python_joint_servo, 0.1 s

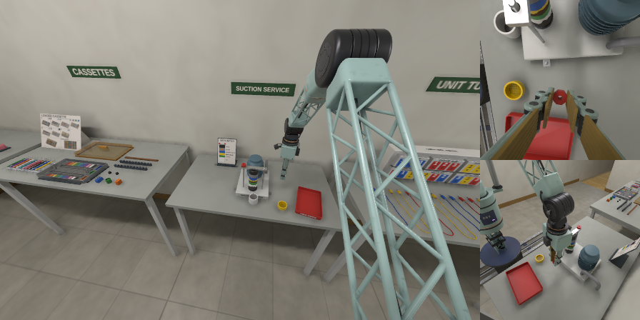R joints -5 49 88 0 43 -74, 896 75 150, -1 0 -100, 98 -20 -1, 27. Torso joints 148. Camera 67 224 834, 80 13 -58, 16 -99 0
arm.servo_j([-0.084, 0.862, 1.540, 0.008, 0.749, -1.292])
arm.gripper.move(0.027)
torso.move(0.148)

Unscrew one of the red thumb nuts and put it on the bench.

arm.servo_j([-0.079, 0.910, 1.556, -0.002, 0.674, -0.957])
arm.gripper.move(0.016)
